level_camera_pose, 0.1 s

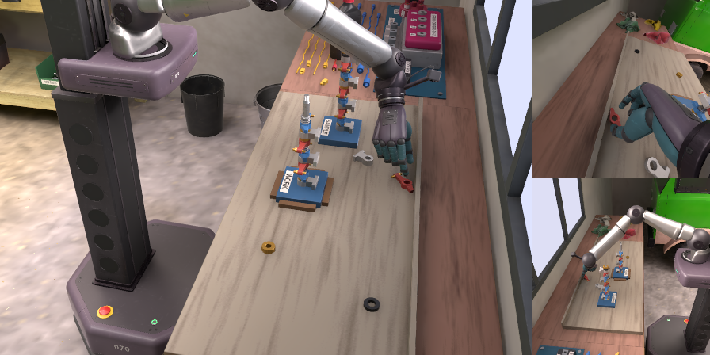R 323 782 1115, 35 93 -14, -37 0 -93, 22, tips 15 21 124, 15 73 126, 6 43 74, -10 40 66, -22 39 60. Base. Camera 864, 0 59 81, 100 0 0
R581696529535593486463500407022t500500500i500500500m500500500r500500500l500500500 B500500500

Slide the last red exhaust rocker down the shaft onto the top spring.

R582699529533593483455500411022
